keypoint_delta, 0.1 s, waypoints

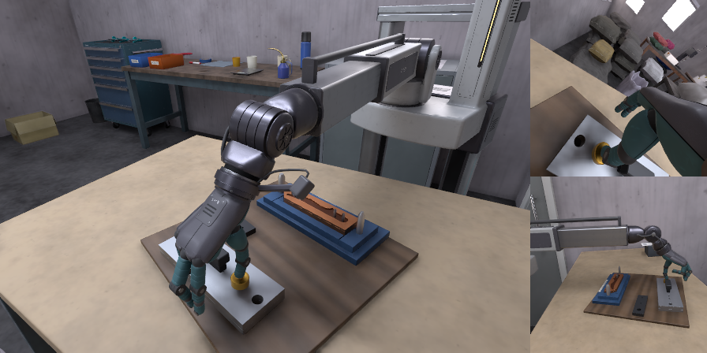R -76 342 307, 0 100 0, -70 0 -71, 64, tips 15 8 122, 24 86 123, 6 86 123, -8 31 78, -18 32 70. Base. Camera 407, -1 48 88, 100 3 0

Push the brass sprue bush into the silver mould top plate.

R501513501497500497503500505t500500500i500501500m500501500r500500499l501501500 B500500500
